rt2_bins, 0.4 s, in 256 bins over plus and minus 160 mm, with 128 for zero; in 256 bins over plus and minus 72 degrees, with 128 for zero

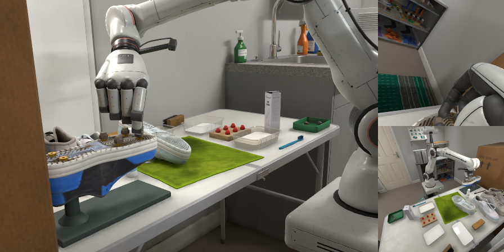R 450 356 859, -9 9 -99, -74 66 12, 2, tips 24 49 154, 26 81 157, 9 64 89, -14 61 80, -31 59 72. Base. Camera -164 844 1072, 66 -71 -24, -73 -68 -3

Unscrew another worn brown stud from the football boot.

0 127 128 128 128 128 139 254 128 128 128 128 128 128 128 128 128 128 128 128 128 128 128 128 128 128
